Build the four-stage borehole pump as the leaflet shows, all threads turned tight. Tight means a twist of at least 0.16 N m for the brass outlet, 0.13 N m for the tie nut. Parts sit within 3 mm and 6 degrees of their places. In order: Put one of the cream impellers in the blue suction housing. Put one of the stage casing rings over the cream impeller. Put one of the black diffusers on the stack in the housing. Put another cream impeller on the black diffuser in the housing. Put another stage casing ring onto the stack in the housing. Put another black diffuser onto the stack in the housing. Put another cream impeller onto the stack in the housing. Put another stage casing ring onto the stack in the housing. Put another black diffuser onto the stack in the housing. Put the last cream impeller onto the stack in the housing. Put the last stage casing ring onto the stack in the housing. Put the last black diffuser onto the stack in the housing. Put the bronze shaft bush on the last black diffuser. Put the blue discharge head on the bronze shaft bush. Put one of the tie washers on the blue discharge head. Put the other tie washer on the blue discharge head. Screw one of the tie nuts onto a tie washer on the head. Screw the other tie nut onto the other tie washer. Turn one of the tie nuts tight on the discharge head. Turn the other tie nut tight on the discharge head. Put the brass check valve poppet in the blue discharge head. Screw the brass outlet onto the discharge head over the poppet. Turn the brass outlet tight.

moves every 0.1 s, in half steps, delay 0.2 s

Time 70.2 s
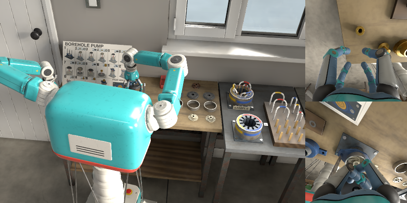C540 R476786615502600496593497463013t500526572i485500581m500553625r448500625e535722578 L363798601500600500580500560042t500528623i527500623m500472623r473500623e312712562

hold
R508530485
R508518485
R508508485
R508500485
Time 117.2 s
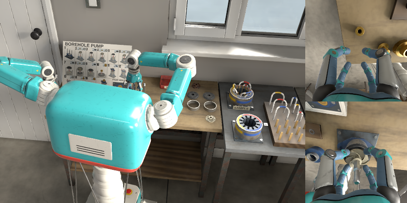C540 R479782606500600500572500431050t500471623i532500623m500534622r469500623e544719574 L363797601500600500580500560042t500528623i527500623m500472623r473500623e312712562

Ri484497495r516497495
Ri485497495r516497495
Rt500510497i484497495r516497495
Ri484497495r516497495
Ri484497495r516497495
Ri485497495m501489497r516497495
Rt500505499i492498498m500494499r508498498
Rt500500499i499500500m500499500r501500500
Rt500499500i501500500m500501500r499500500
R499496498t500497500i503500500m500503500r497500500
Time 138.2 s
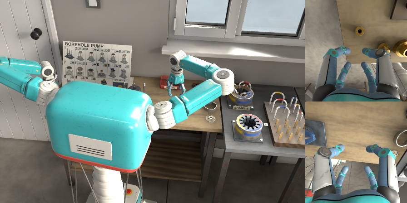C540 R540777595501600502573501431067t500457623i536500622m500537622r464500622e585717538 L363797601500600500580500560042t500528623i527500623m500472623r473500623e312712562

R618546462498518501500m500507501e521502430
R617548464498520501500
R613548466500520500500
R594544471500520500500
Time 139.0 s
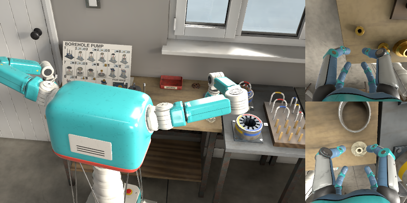C540 R586798581500600500550500414068t500459623i540500623m500541623r460500623e594721512 L363797601500600500580500560042t500528623i527500623m500472623r473500623e312712562

hold
hold
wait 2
R498516501500502500500
R498536501
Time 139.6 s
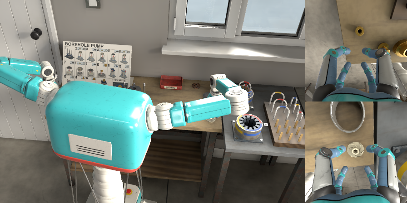C540 R588799580500600500550500413068t500460623i540500623m500541623r460500623e594721512 L363797601500600500580500560042t500528623i527500623m500472623r473500623e312712562

R500546500
R500542500
R499532498
R499520498
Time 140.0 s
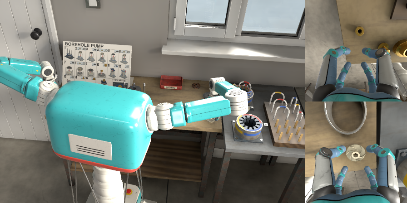C540 R588804580500600500549500413068t500459623i540500623m500541623r460500623e594724513 L363797601500600500580500560042t500528623i527500623m500472623r473500623e312712562

R499510498
hold
hold
Rt500504500i496500500m500496500r504500500
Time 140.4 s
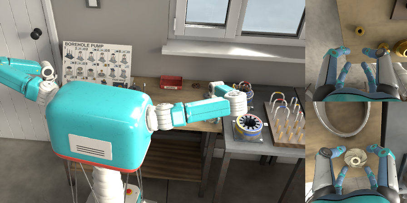C540 R588811580500600500549500413068t500459623i540500623m500541623r460500623e594726515 L363797601500600500580500560042t500528623i527500623m500472623r473500623e312712562

R499502498500500500500t500505500i495500500m500490500r505500500
Ri495500500
Rt500505500i495500500m500495500r505500500
R500502500t500505500i494500500m500495500r505500500
Rr505500500
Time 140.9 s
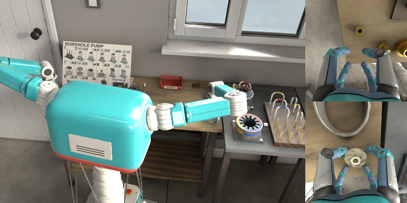C540 R588811580500600500549500413057t500464623i537500623m500534623r462500623e594726515 L363797601500600500580500560042t500528623i527500623m500472623r473500623e312712562

Rt500503500i495500500r505500500
Rt500501500i498500500m500498500r501500500
Rt500511497i485500495m500483495r515500496
Rt500521492i471500488m500470488r528500489
R498496499t500523490i468500485m500467484r531500486
R488468501t500519492i474500488m500472488r526500489
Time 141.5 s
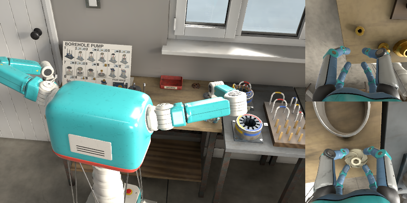C540 R588811580500600500549500413049t500469623i531500623m500532623r468500623e594726515 L363797601500600500580500560042t500528623i527500623m500472623r473500623e312712562

R474436505500498500500t500516494i478500491m500477491r521500492
R442422514500496500500t500513495i481500493m500480493r518500494
R410422520500496500500t500512496i483500494m500481494r516500495e492472523
R395428524500496500500t500511496i485500494m500483494r515500495
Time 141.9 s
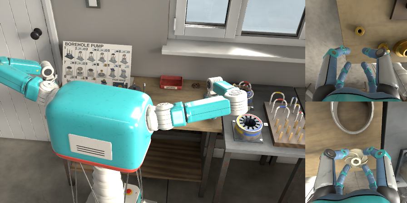C540 R583802581500600500550500413048t500470623i530500623m500531622r468500623e594724514 L363797601500600500580500560042t500528623i527500623m500472623r473500623e312712562

R391432525500496500500i485500495
R389436526498496501500
R387438526499496502500t500512496i483500495m500481494r516500495
R387440526501496502500
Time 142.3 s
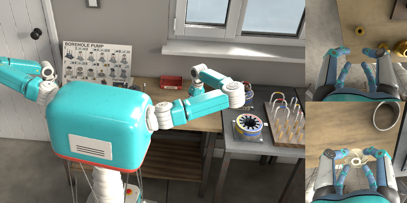C540 R561787587501600500552500415049t500469623i531500623m500531623r468500623e592719521 L363797601500600500580500560042t500528623i527500623m500472623r473500623e312712562

R386440524500496500500e463480576
R386442524500496500500e451474581
R385446527500496500500e445476581
R385448527500496500500e436474579
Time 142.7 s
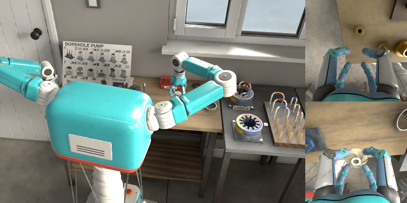C540 R536774593500600500555500416049t500469623i531500623m500531623r468500623e585716537 L363797601500600500580500560042t500528623i527500623m500472623r473500623e312712562

R385450527498496501500
R381454528499496502500i484500494m500482494r515500495
R381460526501496502500
R381472526500496500500
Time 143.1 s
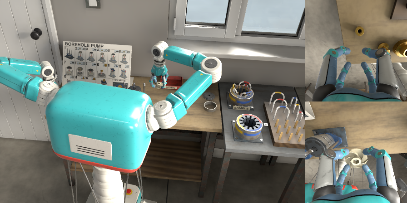C540 R510763599501600499557499418049t500469623i531500623m500531623r468500623e571710555 L363797601500600500580500560042t500528623i527500623m500472623r473500623e312712562

R383486527500494500500
R411512522
R447530512502496501500
R478524504
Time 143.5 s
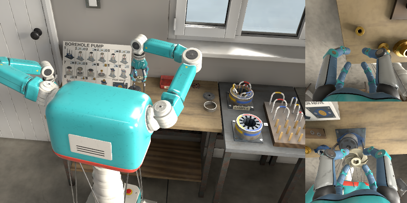C540 R484759605501600499560499420049t500469623i530500623m500531623r468500623e550707569 L363797601500600500580500560042t500528623i527500623m500472623r473500623e312712562

R494508500
hold
hold
hold
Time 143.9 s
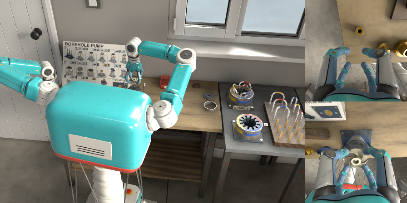C540 R480764606500600500561500421049t500469623i530500623m500531623r468500623e544710572 L363797601500600500580500560042t500528623i527500623m500472623r473500623e312712562

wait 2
R499504496
R501510496
R501516496
R499520498
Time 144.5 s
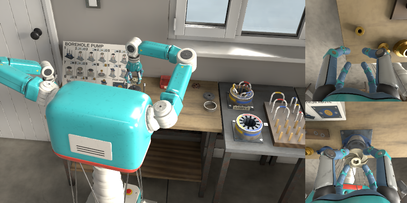C540 R480764606500600500561500421049t500469623i530500623m500532623r468500623e544710572 L363797601500600500580500560042t500528623i527500623m500472623r473500623e312712562

R499526498
R500528500
R499530498
R499528498
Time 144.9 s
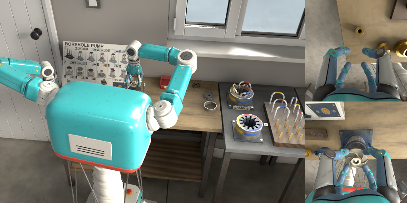C540 R480768606500600500561500421049t500469623i530500623m500531623r468500623e545712573 L363797601500600500580500560042t500528623i527500623m500472623r473500623e312712562

R499520498
R499512498
R499506498
hold
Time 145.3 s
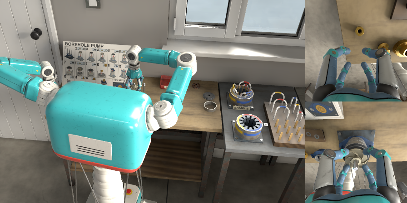C540 R480776605500600500561500421049t500469623i530500623m500532623r468500623e545716574 L363797601500600500580500560042t500528623i527500623m500472623r473500623e312712562

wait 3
R500498500t500506498i492500498m500490497r508500498
R500498500500498500500t500501500i499500500m500499500r501500500
Rt500498500i501500500m500501500r499500500
R499490498500502500500t500497500i503500500m500503500r497500500
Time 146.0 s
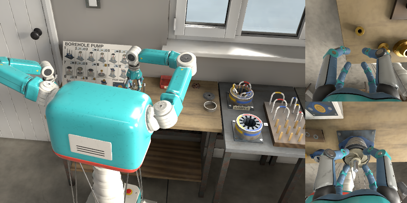C540 R480776605500600500561500421049t500469623i531500623m500532623r468500623e545716574 L363797601500600500580500560042t500528623i527500623m500472623r473500623e312712562

R499460498t500496500i503500500m500504500r496500500
R508430498t500493500i509500500m500508500r492500500
R541428497t500485500i516500500m500515500r485500500
R580444497500498500500r487500500e562470461
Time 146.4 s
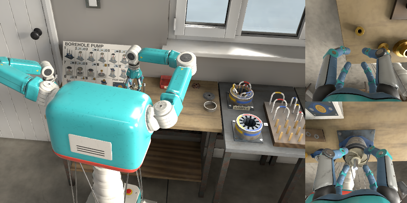C540 R480773606500600500561499421055t500466623i533500623m500535623r465500623e545715573 L363797601500600500580500560042t500528623i527500623m500472623r473500623e312713562

R609472498
R623500496500498500500t500496500
R627516495i502500500
R628522497
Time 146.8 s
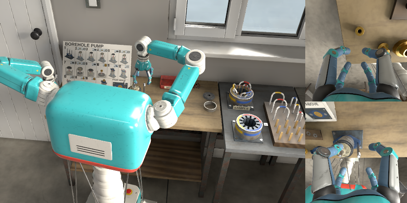C540 R492762605500600500562500421081t500453623i547500623m500547623r453500623e556709566 L363797601500600500580500560042t500528623i527500623m500472623r473500623e312712562

R626526497
R623530496
R623532496502498499500
R624534498e544514441
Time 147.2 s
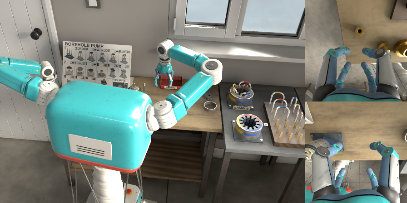C540 R523767605500600500562500422086t500450623i549500623m500549623r451500623e574713553 L363797601500600500580500560042t500528623i527500623m500472623r473500623e312712562

R621536496e535512447
R621538496
R621542496
R619544497499498498500
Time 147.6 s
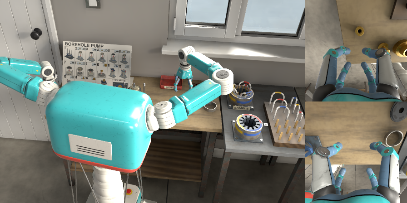C540 R547774605499600500563500422086t500450623i549500623m500549623r451500623e584717540 L363797601500600500580500560042t500528623i527500623m500472623r473500623e312712562

R615548498
R609554498
R584554498
R555546498502498499500
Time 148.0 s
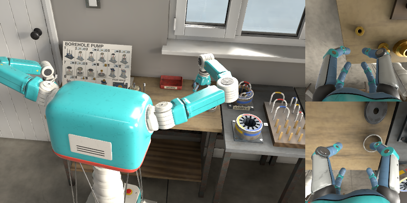C540 R577785604500600499564500423086t500450623i549500623m500549623r451500623e588722533 L363797601500600500580500560042t500528623i527500623m500472623r473500623e312712562

R527526499
hold
hold
hold
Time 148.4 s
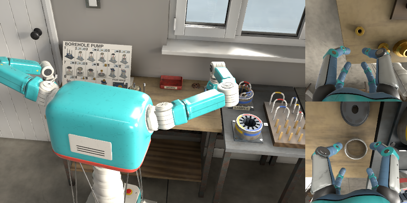C540 R590796604500600500564500423086t500450623i549500623m500549623r451500623e589728533 L363797601500600500580500560042t500528623i527500623m500472623r473500623e312712562

hold
R499498498
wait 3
R498518501
R498538501
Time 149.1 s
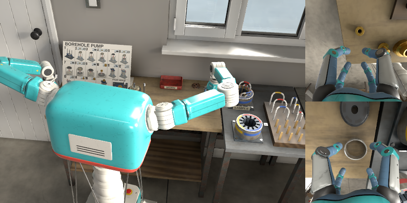C540 R590796604500600500564500423086t500450623i549500623m500549623r451500623e589728533 L363797601500600500580500560042t500528623i527500623m500472623r473500623e312712562

R499546498
R500542500
R500532500
R500522500
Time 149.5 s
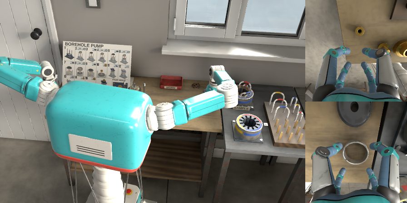C540 R590803604500600500564500423086t500450623i549500623m500549623r451500623e589731534 L363797601500600500580500560042t500528623i527500623m500472623r473500623e312712562

R499510498
hold
hold
Rt500505500i496500500m500495500r505500500
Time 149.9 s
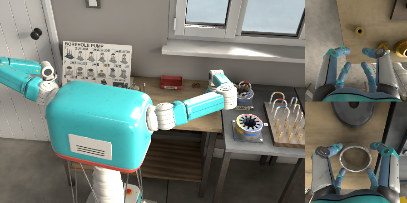C540 R590808604500600500564500424086t500450623i549500623m500549623r451500623e589734534 L363797601500600500580500560042t500528623i527500623m500472623r473500623e312712562

Rt500513500i488500500m500488500r512500500
Rt500508500
Rt500499500i498500500m500498500r502500500
Rt500503500i496500500m500495500r505500500
Rt500516497i478500495m500478495r522500495
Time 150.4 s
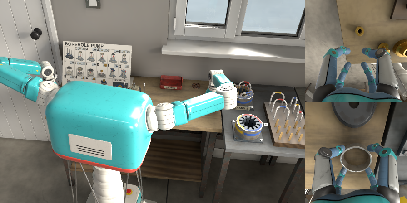C540 R590808604500600500564500424070t500458623i542500623m500542623r458500623e589733534 L363797601500600500580500560042t500528623i527500623m500472623r473500623e312712562

Rt500528492i463500487m500464487r537500487
Rt500531489i458500482m500458482r542500482
R498492499
R485462500t500529489e500476500
R467430501t500528490i460500483m500460483r540500483
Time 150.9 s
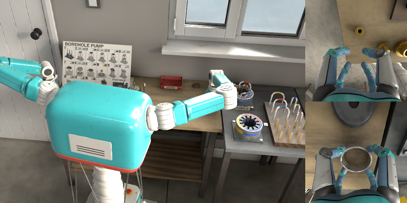C540 R590808604500600500564500424067t500460623i540500623m500540623r460500623e589733534 L363797601500600500580500560042t500528623i527500623m500472623r473500623e312712562

R432416500500502500500i461500483m500461483r539500483
R401420500
R386424500
R382428499
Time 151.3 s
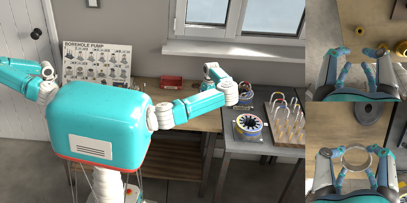C540 R579795604500600500564500423066t500460623i540500623m500540623r460500623e589727534 L363797601500600500580500560042t500528623i527500623m500472623r473500623e312712562

R380432499
R378436502
R376436502e465468549
R376438500
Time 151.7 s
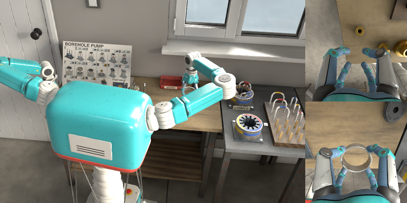C540 R553780604500600500564500423066t500460623i540500623m500540623r460500623e586720538 L363797601500600500580500560042t500528623i527500623m500472623r473500623e312712562

R376442500
R376444500
R374446501
R372450501498502501500
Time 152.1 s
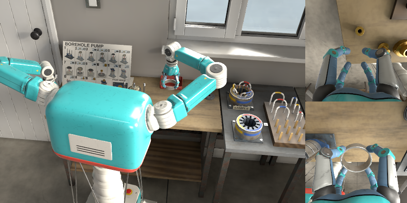C540 R526767605501600500564500423066t500460623i540500623m500540623r460500623e577714550 L363797601500600500580500560042t500528623i527500623m500472623r473500623e312712562

R369456500e416470558
R369468500e409472553
R380500501
R397534501
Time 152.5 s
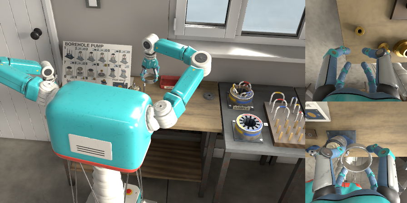C540 R501758605501600500563499422066t500460623i540500623m500540623r460500623e560708563 L363797601500600500580500560042t500528623i527500623m500472623r473500623e312712562

R440560502t500527491i462501484m500461484r539501484
R482566501
R501542498
hold
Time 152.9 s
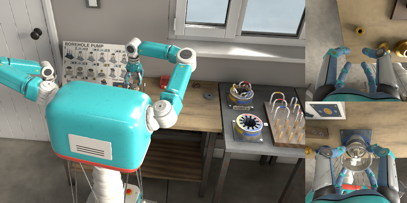C540 R480767606501600500563499422066t500460623i540500623m500540623r460500623e544709572 L363798601500600500580500560042t500528623i527500623m500472623r473500623e312712562

R499496498
hold
Ri462501484r539501484
Ri462501484r539501484
Ri462501484r539501484
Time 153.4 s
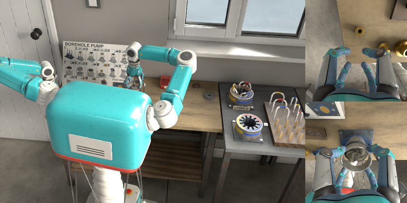C540 R480770605500600500563500422066t500460623i540500623m500540623r460500623e544712573 L363797601500600500580500560042t500528623i527500623m500472623r473500623e312712562

Ri462501484r539501484
Ri462501484r539501484
Ri462501484r539501484
R499498498i462502484r539502484
R499504498i462502484r539502484
R498510499i462502484r539502484
R498514499i462502484r539502484
R498514499i462502484r539502484
R499512498i462502484r539502484
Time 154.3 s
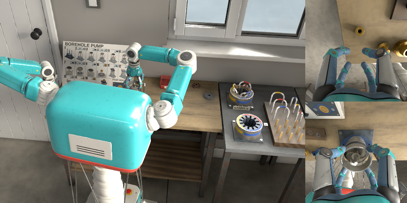C540 R480772605500600500563500422066t500460623i540500623m500540623r460500623e544713573 L363797601500600500580500560042t500528623i527500623m500472623r473500623e312712562

R499510498i462502484r539502484
Ri462502484r539502484
Ri462502484r539502484
Ri462502484r539502484
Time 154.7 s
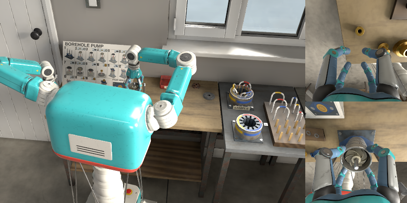C540 R480775605500600500563500422066t500460623i540500623m500540623r460500623e544715574 L363797601500600500580500560042t500528623i527500623m500472623r473500623e312712562

Ri462502484r539502484
Ri462502484r539502484
Ri462502484r539502484
Ri462502484r539502484
Ri462502484r539502484
Ri462502484r539502484
Rt500521494i470502490m500469490r530502490
Rt500507499i489501498m500489498r511501498 L500498500500498500500
R500498500500498500500t500499500i501500500m500501500r499500500 L500500500
Rt500498500i502500500m500502500r498500500
R499492498500502500500t500497500i503500500m500503500r497500500
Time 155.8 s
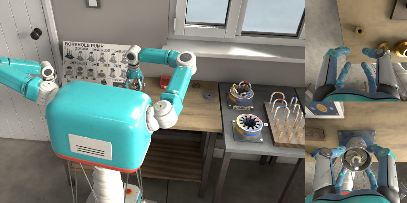C540 R480775605500600500563500422067t500460623i540500623m500540623r460500623e544715574 L363797601500600500580500560042t500528623i527500623m500472623r473500623e312712562

R501464498t500496500i503500500m500503500r497500500
R506434498500496500500t500489500i512500500m500511500r489500500
R537434507500468500500t500482500i519500500m500519500r482500500
R576452515500438500500t500478500i524500500m500524500r476500500
